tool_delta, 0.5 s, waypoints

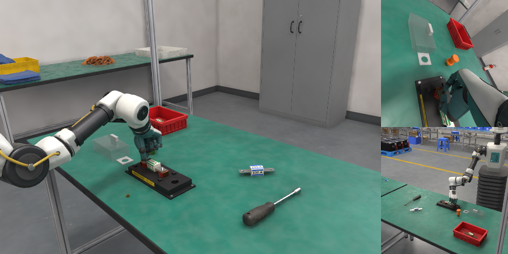R -161 469 958, 8 99 -9, 9 8 99, 0, tips 18 36 106, 19 56 108, 7 43 68, -10 40 61, -21 40 55. Base. Camera 513, -1 35 94, 100 4 0

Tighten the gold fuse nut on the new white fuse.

R503497501500500623500t502511494i502488492m500501495r500501496l500501497 B500500500
